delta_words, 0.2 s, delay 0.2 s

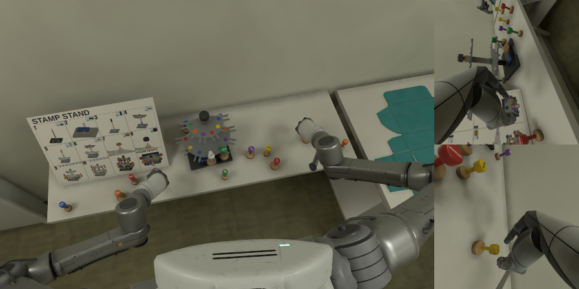R 366 1059 582, 46 77 45, -70 0 71, 19, tips 14 26 134, 17 75 135, 7 47 81, -11 43 71. L -232 1041 373, -40 77 50, -79 0 -62, 19, tips 15 -26 134, 16 -75 135, 7 -47 80, -11 -43 72. Base. Camera 1144, 0 90 44, 100 0 0

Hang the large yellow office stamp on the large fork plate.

R right 0 tipaway 0 open 1t500500500i499501500m500500500r500500500 L left 101 down 15 near 29 tipaway 5 ccw 21 tipleft 5 open 1t500500500i500500500m500500500r500500499 B500500500
